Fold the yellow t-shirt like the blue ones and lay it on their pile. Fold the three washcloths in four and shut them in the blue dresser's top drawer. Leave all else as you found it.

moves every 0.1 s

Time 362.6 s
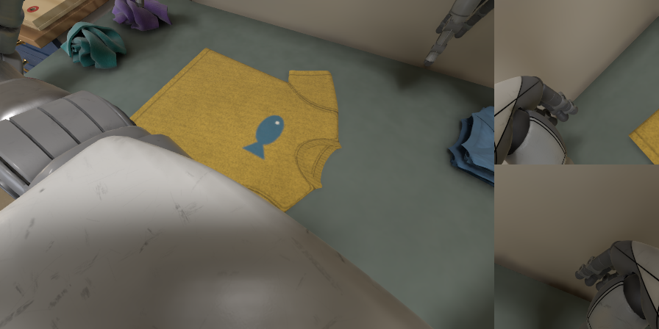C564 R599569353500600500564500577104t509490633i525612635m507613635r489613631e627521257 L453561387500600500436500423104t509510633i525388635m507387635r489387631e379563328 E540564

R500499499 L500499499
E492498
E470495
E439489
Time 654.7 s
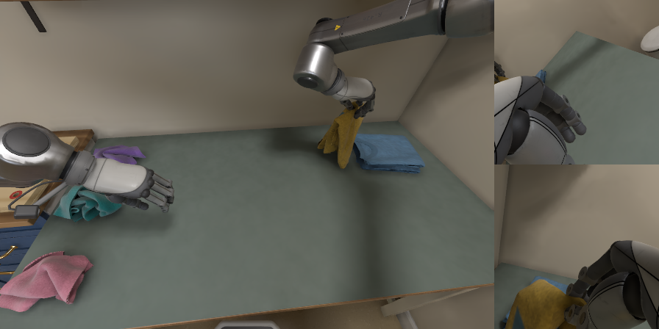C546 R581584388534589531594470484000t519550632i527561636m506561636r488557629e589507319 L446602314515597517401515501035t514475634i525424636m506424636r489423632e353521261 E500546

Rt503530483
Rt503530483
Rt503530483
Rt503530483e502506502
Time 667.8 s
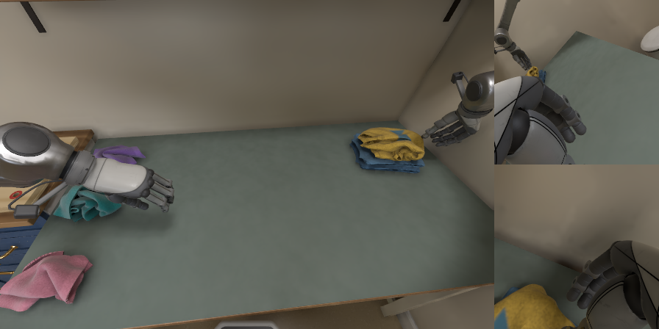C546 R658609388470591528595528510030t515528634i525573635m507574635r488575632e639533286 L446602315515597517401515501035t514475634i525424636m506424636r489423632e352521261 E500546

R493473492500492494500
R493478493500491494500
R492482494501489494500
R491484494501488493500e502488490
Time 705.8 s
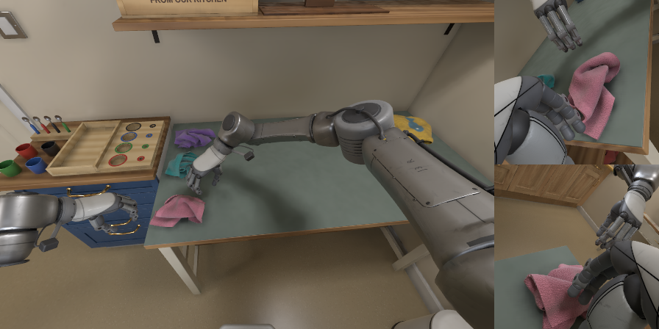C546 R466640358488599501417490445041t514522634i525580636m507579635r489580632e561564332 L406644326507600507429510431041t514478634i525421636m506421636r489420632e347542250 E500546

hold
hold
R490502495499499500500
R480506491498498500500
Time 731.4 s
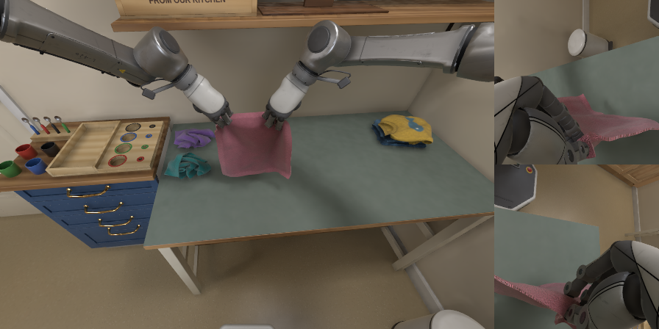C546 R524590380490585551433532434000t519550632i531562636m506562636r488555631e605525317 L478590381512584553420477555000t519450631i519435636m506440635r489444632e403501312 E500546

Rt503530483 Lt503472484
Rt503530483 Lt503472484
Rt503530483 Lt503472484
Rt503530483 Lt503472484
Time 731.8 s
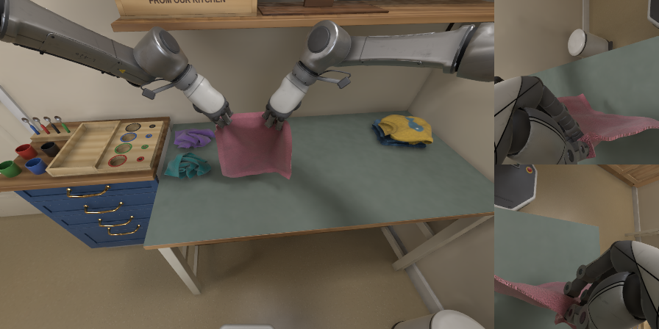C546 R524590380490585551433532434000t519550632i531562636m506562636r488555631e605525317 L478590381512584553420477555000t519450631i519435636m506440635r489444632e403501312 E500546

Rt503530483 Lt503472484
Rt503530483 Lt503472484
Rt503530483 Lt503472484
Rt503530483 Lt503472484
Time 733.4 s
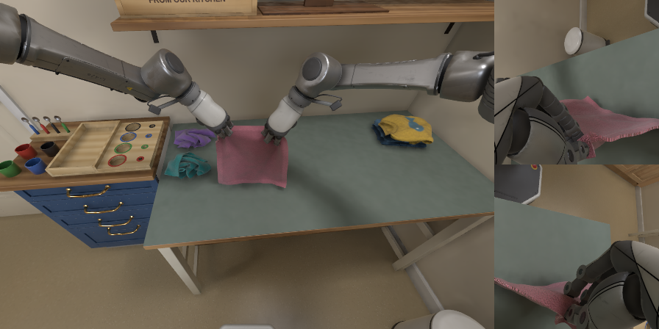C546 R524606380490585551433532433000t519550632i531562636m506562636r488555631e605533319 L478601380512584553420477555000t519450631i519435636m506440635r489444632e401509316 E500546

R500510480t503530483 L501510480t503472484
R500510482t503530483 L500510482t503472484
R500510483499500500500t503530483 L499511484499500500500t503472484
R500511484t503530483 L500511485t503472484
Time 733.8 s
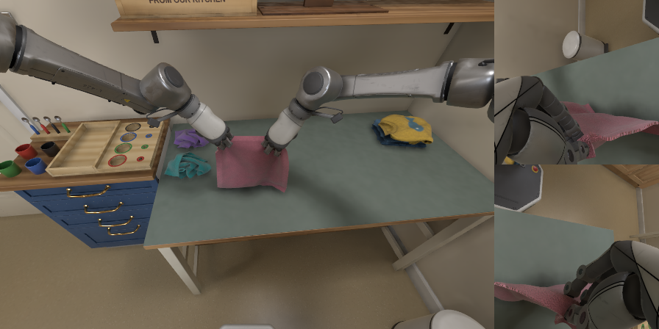C546 R524610373490585551433532433000t519550632i531562636m506562636r488555631e608534318 L478606373512584552420477556000t519450631i519435636m506440635r489444632e398510315 E500546

R500511484499500500500t503530483 L500511484499500500500t503472484
R500510484499499500500t503530483 L500510483t503472484
R500510484499499500500t503530483 L500510484499500500500t503472484
R500510484499500500500t503530483 L500510484t503472484
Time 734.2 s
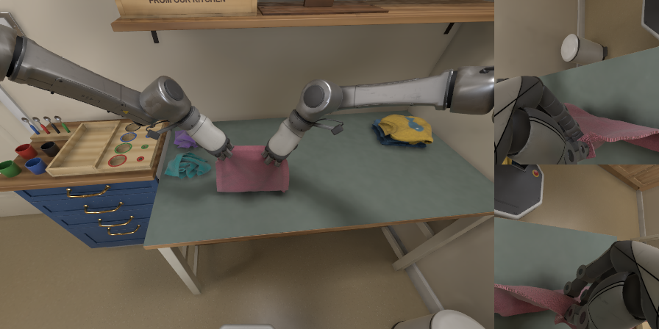C546 R524615366490586550433531432000t519550632i531562636m506562636r488555631e610535317 L478611367512585552420478556000t519450631i519435636m506440635r489444632e397512315 E500546

R500510484t503530483 L500511484499500500500t503472484
R500510485499500500500t503530483 L499511484t503472484
R500511484t503530483 L499511484t503472484
R500511484499500500500t503530483e501503500 L500510485499500500500t503472484
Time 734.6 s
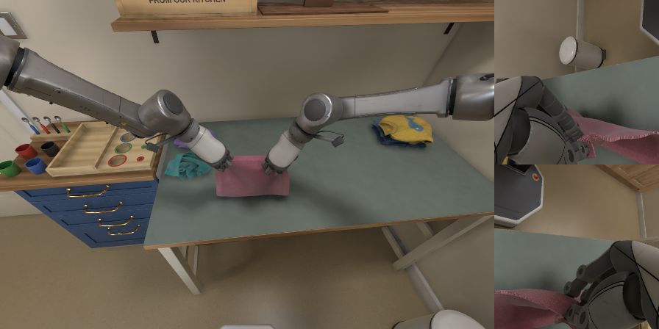C546 R524620360490587549433530432000t519550632i531562636m506562636r488555631e611537316 L478616360512585551420478556000t519450631i519435636m506440635r489444632e395513315 E500546

R500511485t503530483e501503500 L500511485t503472484
R500511485499499500500t503530483e499504501 L500511485t503472484
R501511485t503530483e501506500 L500511485t503472484
R500511485t503530483 L500511485499501500500t503472484
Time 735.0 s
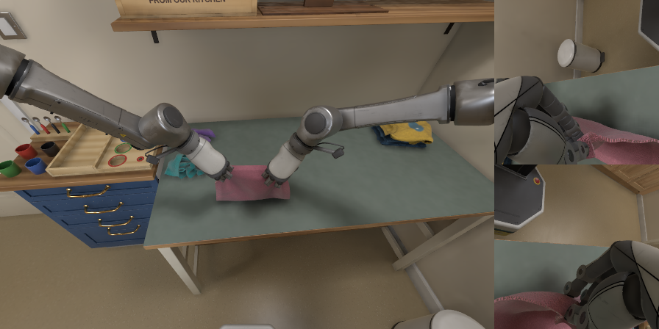C546 R524625354489587548433530431000t519550632i531562636m506562636r488555631e612537316 L478621354512586550420479556000t519450631i519435636m506440635r489444632e395516315 E500546

R500512485t503530483 L500512485t503472484
R500512485499500500500t503530483 L500512486t503472484
R500512486t503530483 L500512486t503472484
R500512486t503530483 L500512486t503472484
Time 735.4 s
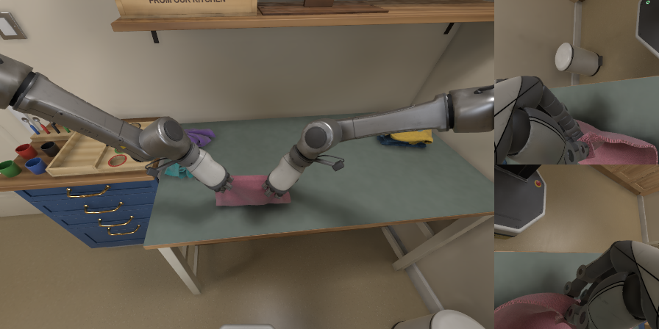C546 R524631348489588547433529431000t519550632i531562636m506562636r488555631e613539316 L478627349513586549420479557000t519450631i519435636m506440635r489444632e394519316 E500546

R500512486t503530483 L500512485499500500500t503472484
R500512486t503530483 L500512485t503472484
R500512485499500500500t503530483 L500512486t503472484
R500512485t503530483 L500513486t503472484
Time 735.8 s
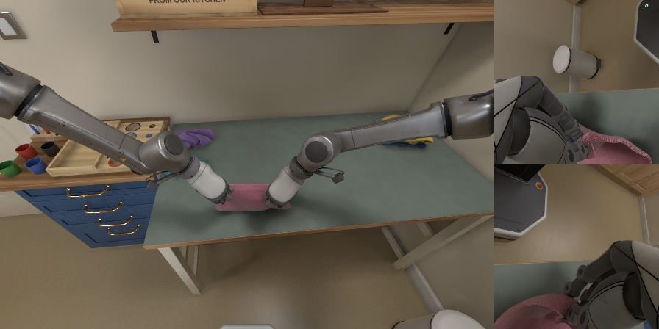C546 R524637343490588547433529431000t519550632i531562636m506562636r488555631e613541316 L478632343513586549420480557000t519450631i519435636m506440635r489444632e394522317 E500546

R500512487t503530483 L500512487t503472484
R500508491t503530483 L500508491t503472484
Rt503530483 Lt503472484
Rt503530483 L500499498t503472484
Rt503530483 Lt503472484
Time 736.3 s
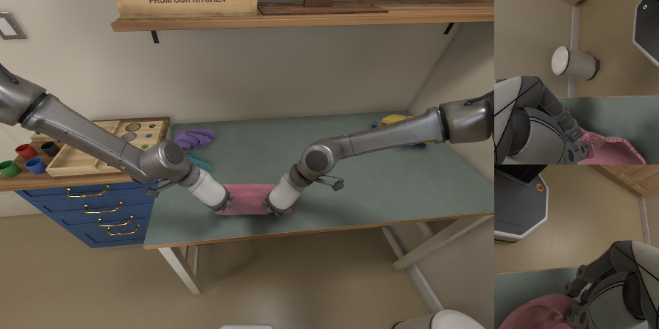C546 R524640340489588546433528431000t519550632i531562636m506562636r488555631e613542316 L478635340513586549420480557000t519450631i519435636m506440635r489444632e394525318 E500546

Rt503530483 L500499500t503472484
R500500505499501499500t503530483 L500500506499499501500t503472484
R501502513498501498500t503530483 L501502513497499502500t503472484
R501503517498501498500t503530483 L502503517497498502500t503472484
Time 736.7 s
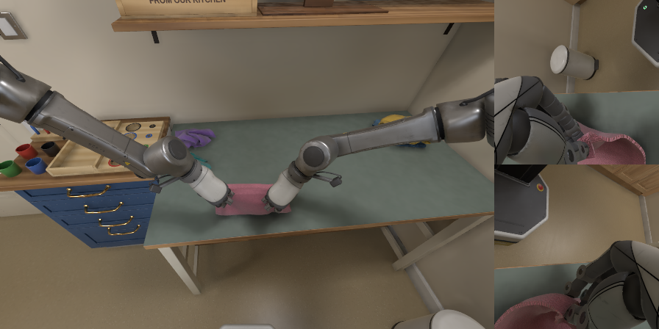C546 R524640344492589545433528431000t519550632i531562636m506562636r488555631e612543317 L478636344511588546420480557000t519450631i519435636m506440635r489444632e395525319 E500546

R502504517498501498500t503530483 L503503518497498502500t503472484
R502504514497501499500t503530483 L502503517496499502500t503472484
R502503513496501499500t503530483 L502504516496500501500t503472484
R501503514495500499500t503530483 L502505516495500501500t503472484
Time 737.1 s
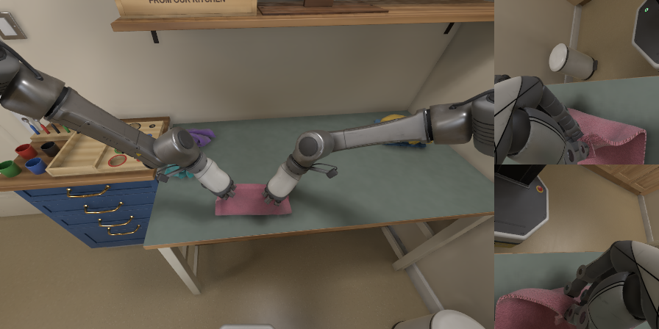C546 R525642350494591540433526431000t519550632i531562636m506562636r488555631e610547318 L479638351508591541420482557000t519450631i519435636m506440635r489444632e399527321 E500546

R501504514495500500500t503530483 L501505517494500500500t503472484
R501506513494500500500t503530483 L501507517494499500500t503472484
R502506513494500500500t503530483 L501508516494499500500t503472484
R502506512494500500500t503530483 L501508514494500500500t503472484
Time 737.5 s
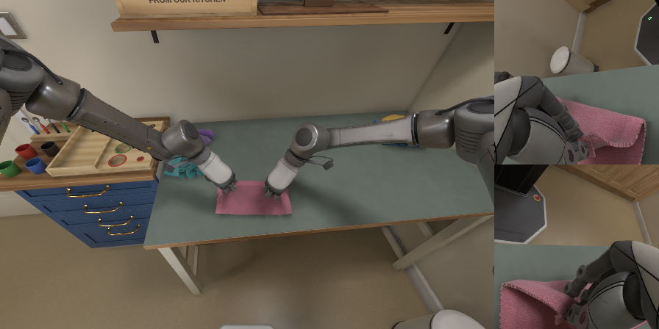C546 R526645356493595531433519428000t519550632i531562636m506562636r488555631e607553319 L480641358508594532419487558000t519450631i519435636m506440635r489444632e403531324 E500546

R501507511494500500500t503530483 L501509513494500500500t503472484
R501508511494500500500t503530483 L501510513494500500500t503472484
R501510511494500499500t503530483 L501512513494500500500t503472484
R501510510494500499500t503530483 L501513512494500500500t503472484
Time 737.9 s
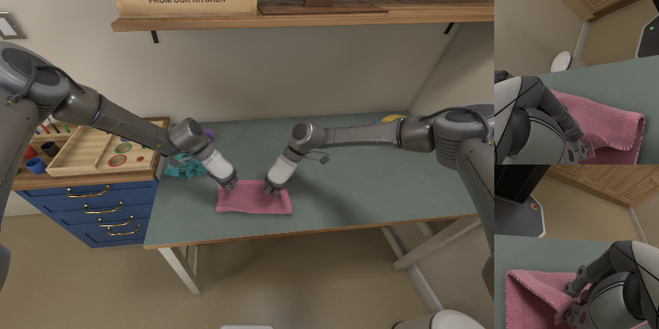C546 R526649361494597521433512427000t519550632i531562636m506562636r488555631e603559321 L480647364508597523419493559000t519450631i519435636m506440635r489444632e408538327 E500546

R501511509494500500500t503530483 L501513511494500500500t503472485
R501511508494500500500t503530483 L501514509494500500500t503472485
R501511507494500499500t503530483 L501515508494500500500t503472485
R501511505494500499500t503530483m500487494 L500516506494500500500t503472484
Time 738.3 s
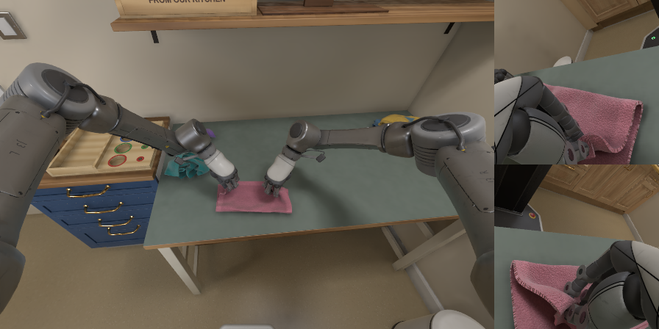C546 R527655364494599512433505426000t519551632i531562636m506562636r488555631e597565323 L481653368508599513419499559000t519450631i519435636m506439635r489444632e414546329 E500546

R500510504495500500500t503530483 L500515505495500501500t503472484e511530503
R500506502497500500500t503530483 L500510503497500501500t503472484e507523501
Rt503530483 Lt503472484e505511501
Rt503530483 Lt503472484
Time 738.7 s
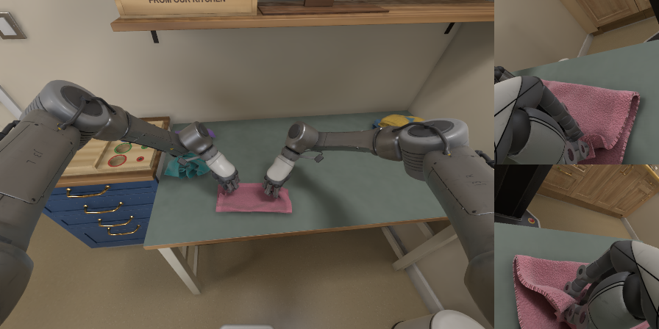C546 R527657365493599508433501426000t519551632i531562636m506562636r488555631e593569324 L481657369507599509419501559000t519450631i519435636m506439635r489444632e416554330 E500546

Rt503530483 Lt503472484
R500499499t503530483 Lt503472484
Rt503528484 Lt503473485i502526489m500511495
R500499500t501517492i492483493m500491496r500502500 L498499500t501484492i502521492m500507496r500498500
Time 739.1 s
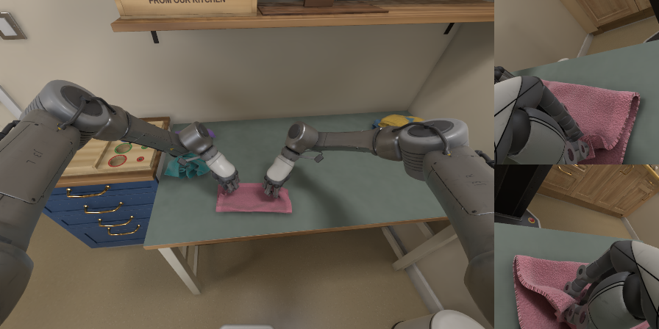C546 R527657365494599508433502426000t519551632i531562636m506562636r488555631e593569324 L481657369507599509419501559000t519450631i519435636m505439635r489444632e416554330 E500546

R501499500t499500499i494492497m500496498r500505500 L498499500t499501500i504510497m501501499r500494500
R502499500t498487502i495501499m500502499r500509500 L498499500t497514503i504501499m501495500r500492499
R502499501t498489503i496498499m500499500r500505500 L498499500t498512503i503503499m501498500r500494500
Rt498487503i496502499m500502500r500506500 L498500500t498514502i503497499m501495500r500494500
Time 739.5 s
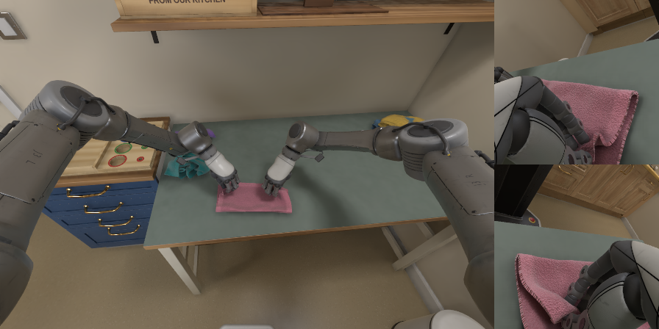C546 R527657366494599508433502426007t517539634i526562636m506562636r488562631e593569324 L480657370507599509419501559009t516462634i524437635m506436635r489436631e416554330 E500546

R501499500m500502500 L498500500t499505501i502498500m500498500r500497500
R501499500t499494500i499506500m500506500r500506500 L498499500t499504500i500494500m500495500r500495500
R502499500t500501499i501501500m500501500r500501500 Lt500500499i499497501m500498500r500498500
R501499500t500499499i501503500m500503500r500503500 L498499500t500503500i500494501m500496500r500495500
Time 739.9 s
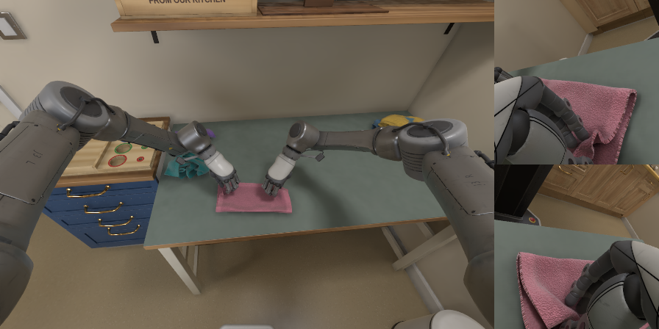C546 R528657366494599508433502426016t516534634i524566635m506566636r488567631e593569324 L479657370507599509419501559019t516467634i525432635m507432635r489432631e416554330 E500546

R501499500t499496500i501505500m500505500r500505500 Lt499506500i500493500m500494500r500493500
Rt499492500i500509500m500509500r500509500 Lt499508500i500492500m500492500r500492500
Rt499492500i500509500m500508500r500508500
R500499499m500505500
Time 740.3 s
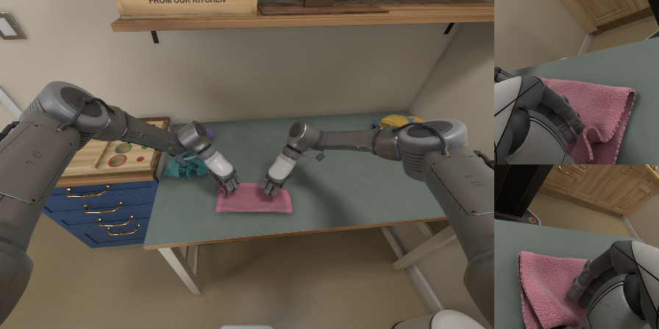C546 R528657366494599508433502426033t515526634i525575635m506575635r488576631e593569324 L479657370507599509419501559035t514475634i525424636m507424635r489424631e416554330 E500546

Ri500502500
hold
hold
R500487499t500498500i500502500m500502500r500502500 L500488499t500502500i500498500m500498500r500498500
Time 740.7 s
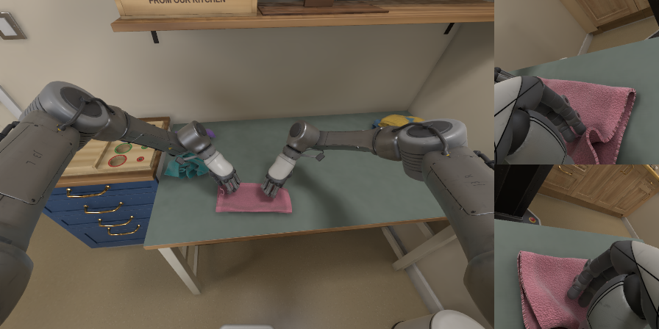C546 R528657366494599508433502426036t514525634i525576635m506576636r488577631e593569324 L479657370507599509419501559035t514475634i525423636m507423635r489423631e416554330 E500546

R500472499t500500499i500501500m500501500r501500500 L499473499t500501500i500499500m500499500r500499500
R501468499499503501500t500498500i500502500m500502500r500502500 L499466498500497499500t500502500i500498500m500498500r500498500
R501476498499507502500t500499500m500501500r500501500 L498469498501494497500t500501500i500500499m500499500r500499500
R503484498498511503500t500498500i500502500m500502500r500503500 L495473498502491496500t500502500i500499500m500499500r500498500
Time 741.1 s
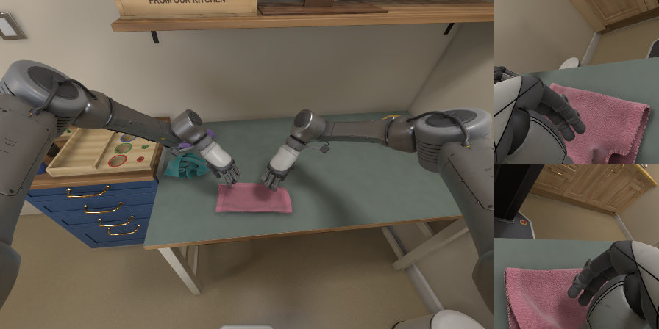C546 R528646367492599508428500431040t514523634i525579635m507579636r488579631e597563324 L478644370509599511416502554039t514477634i525422635m507421635r489421631e411545328 E500546

R506488498498514504500t500499500i500501500m500501500r500501500 L490475497502488496500t500501500r500499500
R509490498498515504500t500498500i500502500m500502500r500502500 L485476495503486496500t500501500i500498500m500499500r500499500
R511491497497515504500t500499500i500501500m500501500r500501500 L482476493503486495500
R513493495497515505500t500498500i500501500m500502500r500502500 L477478492503487495500t500501500i500499500m500499500r500499500
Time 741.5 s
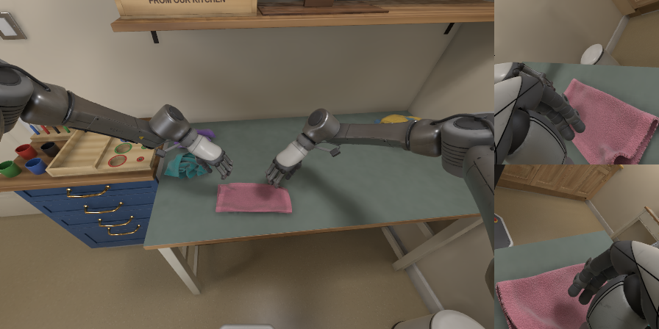C546 R532642366489599506416494446043t514522634i525580635m507580636r489581631e606562319 L473635369512598517408505539041t514478634i525420635m507420635r489420631e397537322 E500546

R515493495498515505500t500499500m500501500r500501500 L473480492503487495500
R518495495498515504500t500498500i500501500m500501500r500501500 L470482491503487496500t500501500m500499500r500499500
R520495495498515504500t500499500 L466484490503486496500t500501500
R523497494498515504500t500498500i500502500m500501500r500501500 L463487490503486495500t500501500i500499500m500499500r500499500
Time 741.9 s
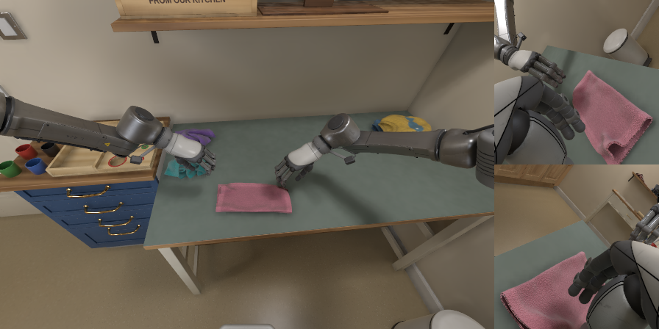C546 R540640364483598506406486469045t514520634i525581635m507582636r489582631e618562311 L459627366514596525402510517043t514479634i525420635m507419635r489419631e380534310 E500546

R524498493498515504500r500501500 L461489489503487495500t500501500
R518499495498511503500 L471494491502491497500
L487497496
hold
